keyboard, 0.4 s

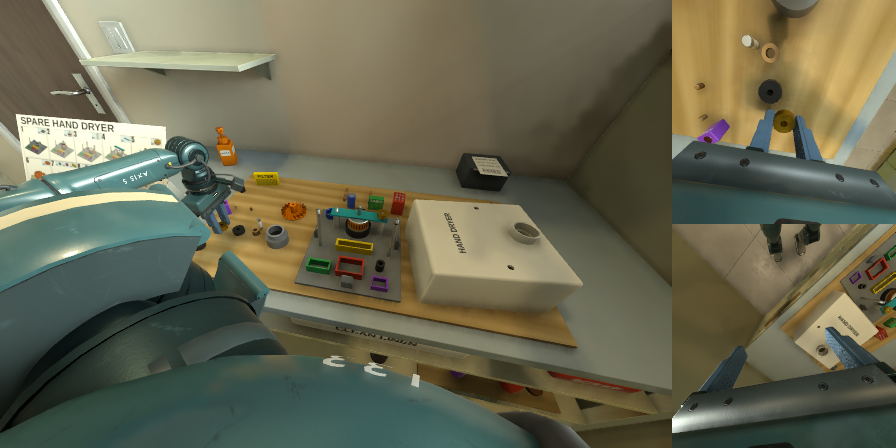R 347 50 92, 0 100 0, -74 0 67, 110. L -315 422 449, -1 100 0, -22 0 -98, 28. Base. Head 42 43. Camera 484, 0 68 73, 100 0 0

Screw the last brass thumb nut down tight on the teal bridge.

L> d68 r28 w7 q16 x6
